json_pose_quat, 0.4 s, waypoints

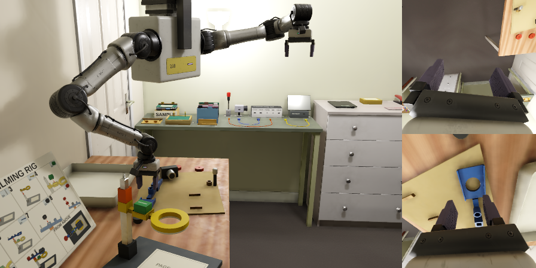R 169 -327 99, 0 0 -100, -88 -47 0, 53. L 522 280 592, 4 -7 -100, -97 -25 -2, 94. Base. Camera 1120 -1256 691, -57 77 -28, 81 59 0
{"right": {"position": [0.169, -0.327, 0.099], "rotation": [0.001, -0.858, 0.513, 0.000], "gripper": 0.053}, "left": {"position": [0.522, 0.280, 0.592], "rotation": [0.013, 0.790, -0.612, 0.037], "gripper": 0.094}, "base": [0.000, 0.000, 0.000]}

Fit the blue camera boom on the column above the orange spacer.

{"right": {"position": [0.169, -0.327, 0.100], "rotation": [0.001, -0.859, 0.512, 0.000]}, "base": [-0.004, 0.008, 0.000]}
